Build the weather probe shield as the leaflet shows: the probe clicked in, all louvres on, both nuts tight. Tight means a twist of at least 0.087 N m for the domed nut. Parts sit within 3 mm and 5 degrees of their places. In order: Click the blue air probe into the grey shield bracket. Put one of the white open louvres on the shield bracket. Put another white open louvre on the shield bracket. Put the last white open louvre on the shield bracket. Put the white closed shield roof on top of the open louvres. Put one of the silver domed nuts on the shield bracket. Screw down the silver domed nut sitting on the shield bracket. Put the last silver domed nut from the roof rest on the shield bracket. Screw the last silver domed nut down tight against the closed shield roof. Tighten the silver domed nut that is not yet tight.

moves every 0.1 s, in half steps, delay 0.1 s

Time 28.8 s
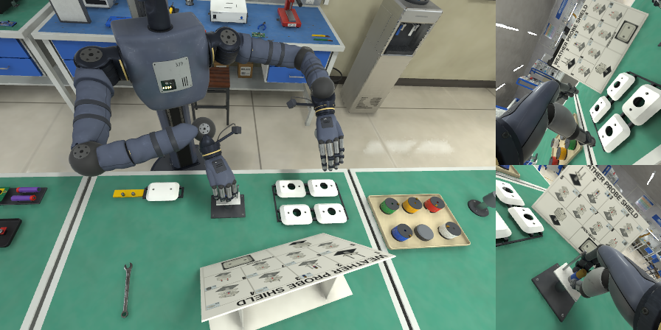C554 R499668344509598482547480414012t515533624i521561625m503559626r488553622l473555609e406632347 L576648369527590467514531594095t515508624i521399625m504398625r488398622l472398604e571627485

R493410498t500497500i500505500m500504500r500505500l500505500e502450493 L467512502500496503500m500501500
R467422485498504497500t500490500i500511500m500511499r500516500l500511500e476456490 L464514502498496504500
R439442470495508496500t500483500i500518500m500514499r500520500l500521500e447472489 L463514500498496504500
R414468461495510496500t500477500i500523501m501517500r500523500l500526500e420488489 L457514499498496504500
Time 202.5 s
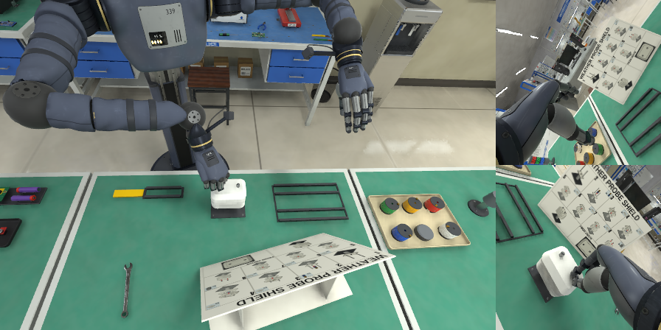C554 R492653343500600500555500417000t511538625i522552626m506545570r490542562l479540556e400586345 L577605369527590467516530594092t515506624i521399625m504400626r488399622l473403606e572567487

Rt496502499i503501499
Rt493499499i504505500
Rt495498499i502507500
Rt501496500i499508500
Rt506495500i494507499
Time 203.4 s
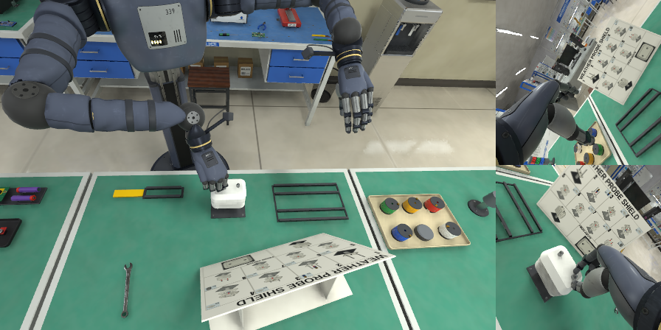C554 R491653343500600500555500417005t512533624i519560626m506545570r490542562l479540556e400586345 L577605369527590467516530594092t515506624i521399625m504400626r488399622l473403606e572567487

hold
R500498500t503497500i497503500r500500502l500499502
R500488500t500489500i497513499e502488499
R500476500t500481500i498521499e500478497
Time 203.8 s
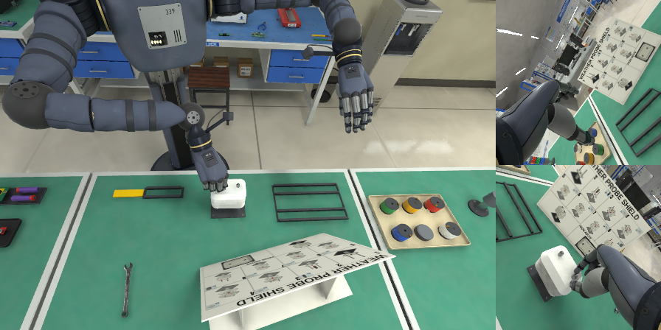C554 R491653343500600500555500417005t515532625i517561626m506544574r490540565l479539559e400586345 L577605369527590467516530594092t515506624i521399625m504400626r488399622l473403606e572567487

R500470500t500480500i499520500r500500501
R498474501i500511500
R500484500
hold
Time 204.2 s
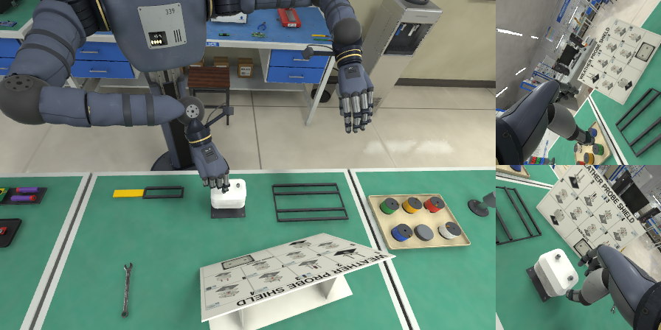C554 R491648343500600500555500417038t515511625i514584625m506544574r490540566l478539559e400582344 L577605369527590467516530594092t515506624i521399625m504400626r488399622l473403606e572567487

hold
R500500500
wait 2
Ri500502500
Rt500495501i500507501
Rt500487500i500515500
Rt500482499i501517499
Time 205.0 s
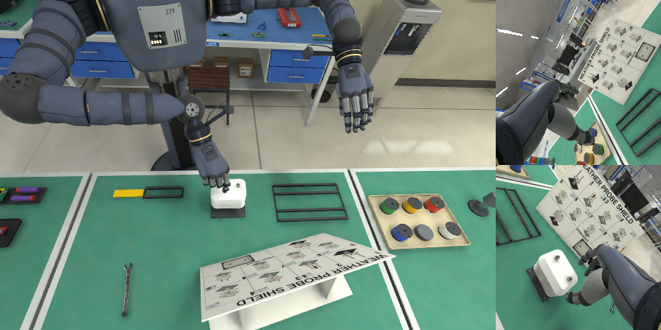C554 R491647343500600500555500417043t515507625i514587626m506544574r490540566l478539559e400582344 L577605369527590467516530594092t515506624i521399625m504400626r488399622l473403606e572567487

Rt500485498i501513498
hold
hold
hold
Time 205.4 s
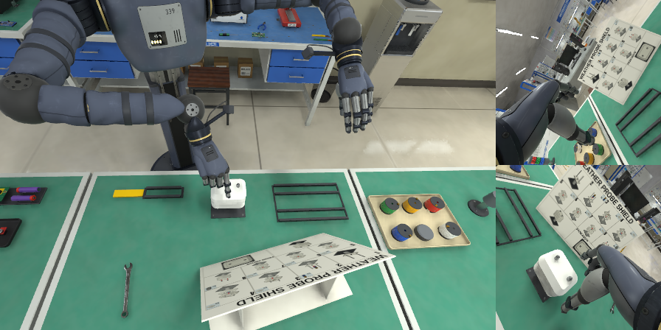C554 R491647343500600500555500417071t515488623i515604624m506544574r490540566l478539559e400582344 L577605369527590467516530594092t515506624i521399625m504400626r488399622l473403606e572567487

hold
R500500500500494500500t500507501i500497501
R500500500500486500500t500515501i499488501
R499502498500478500500t500515499i500488501
R499502498500472500500t500512494i500489496
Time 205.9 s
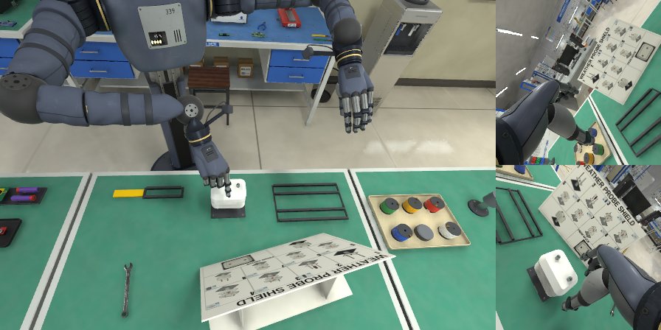C554 R491647343500600500559500419061t515496624i515599626m506544574r490540566l478539559e399582344 L577605369527590467516530594092t515506624i521399625m504400626r488399622l473403606e572567487

R500502500500468500500t500511487i500490489
R500502500500464500500t501510485i501488483
R500504500502462499500t501510488i501490486
R502504499502462499500t501512494i501490493e482490499
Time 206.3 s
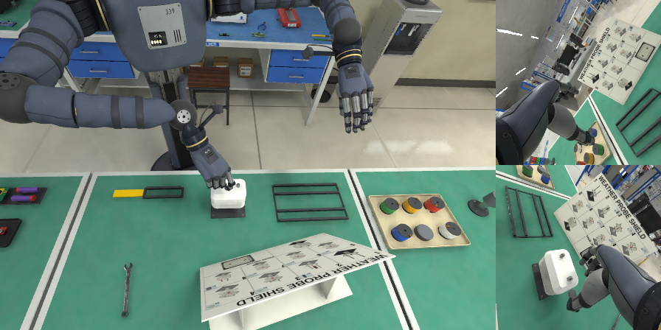C554 R491648343499600500574500432037t515511615i515583618m506544574r490540566l478539559e395581344 L577605369527590467516530594092t515506624i521399625m504400626r488399622l473403606e572567487

R502504499500462500500i501490499
R500502500500462500500t501511499i501488500
R500504500500464500500t501507500i501495500
R500504500500464500500i501495500
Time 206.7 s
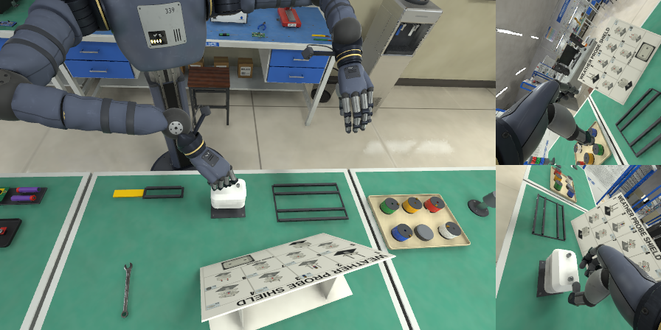C554 R492649343499600500591501459015t517525606i517568608m506544574r490540566l478539559e392579343 L577605369527590467516530594092t515506624i521399625m504400626r488399622l473403606e572567487

R500504500500462500500t501500500i500499500e497490500
R500502500502462499500t500497499i501495498m500500499r500500499
R502502499502462499500t500499500i500499500m499500500r499500500
R500504500500462500500t500502499i500497499m500500499
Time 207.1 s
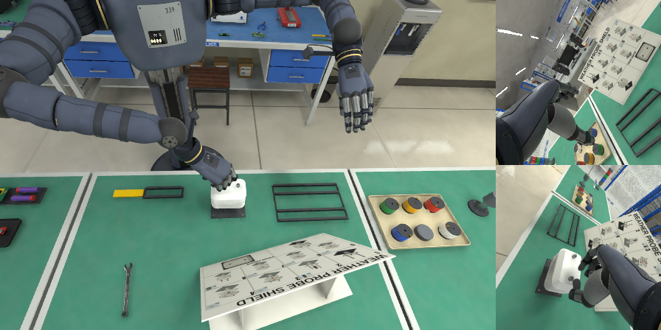C554 R492649343499600500599501486010t518529606i518563608m506544574r490540566l478539559e391578343 L577605369527590467516530594092t515506624i521399625m504400626r488399622l473403606e572566487

R500504500499462498500t501508497i501494497m500500497r500500498l501501498
R500504500500462500500t500501500i500499500m500500501r501500500l501500500
R500504500500464500500t500500501i500503501m500500502l500500501
R500504500500464500500i499504502m500500502r500500501
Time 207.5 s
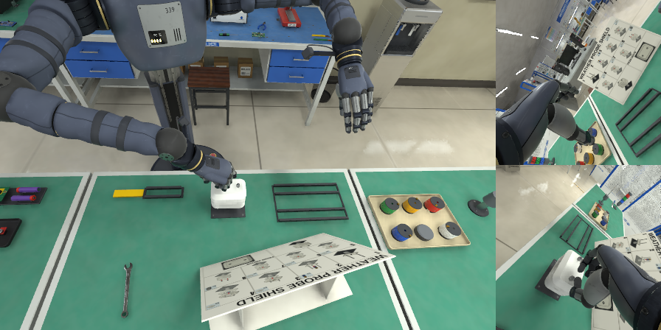C554 R492650343500600500599500513003t518533604i519559606m506543572r490540565l479539558e392581344 L577605369527590467516530594092t515506624i521399625m504400626r488399622l473403606e572567487

R500504500500466500500t500499501e514516502
R501504502500472500500
R502500499500478500500
R500502500500484500500
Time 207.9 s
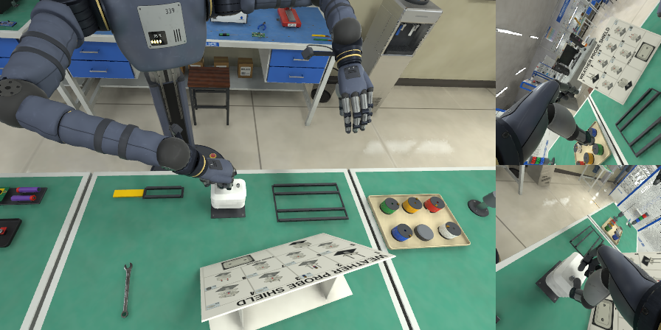C554 R492651343500600500593500536007t518531606i518563608m506543574r490540566l478539560e395585344 L577605369527590467516530594092t515506624i521399625m504400626r488399622l473403606e572567487

R498506501
R498510501
R499514498
R500516500
